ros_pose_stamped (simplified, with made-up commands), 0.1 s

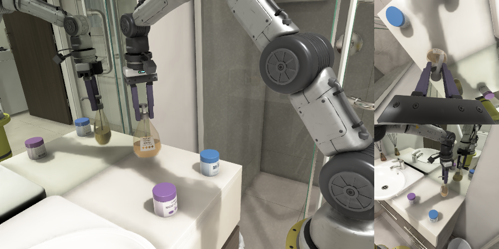R 435 -320 163, 2 -4 -100, 84 55 0, 26. Camera 166 363 429, 20 -90 -38, -98 -19 -4
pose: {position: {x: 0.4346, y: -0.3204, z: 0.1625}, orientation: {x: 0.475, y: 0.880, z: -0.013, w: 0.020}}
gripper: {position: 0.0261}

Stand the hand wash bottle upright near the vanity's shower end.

pose: {position: {x: 0.4145, y: -0.3476, z: 0.1585}, orientation: {x: 0.416, y: 0.909, z: -0.016, w: 0.029}}
gripper: {position: 0.0165}
